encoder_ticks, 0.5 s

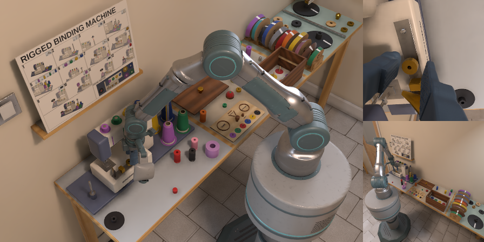R joints -56 41 102 -7 31 -17, 374 479 136, 12 7 -99, -97 20 -11, 32. Torso joints 188. Base. Camera -488 799 1341, 58 -35 -74, -52 -85 0
1412,2511,3203,1967,2397,1854,32,188,0,0,2048

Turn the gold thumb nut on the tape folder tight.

1430,2568,3156,1999,2427,1495,32,188,0,0,2048
